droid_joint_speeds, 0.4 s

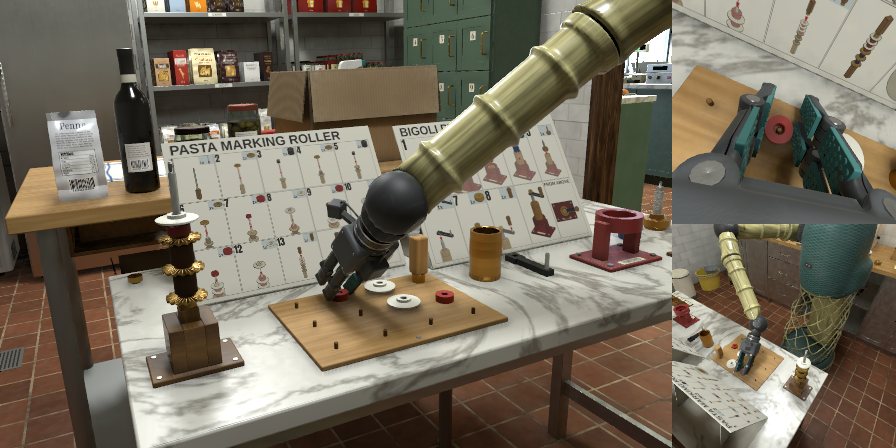R joints 100 2 51 93 39 43 103, 813 231 32, 64 30 -71, 43 -90 0, 29. Torso joints 642. Camera -57 331 373, 96 -11 -27, -13 -99 -4

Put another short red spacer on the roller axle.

[0.04, 0.01, 0.01, 0.03, 0.04, 0.00, -0.02, 0.83, 0.000]
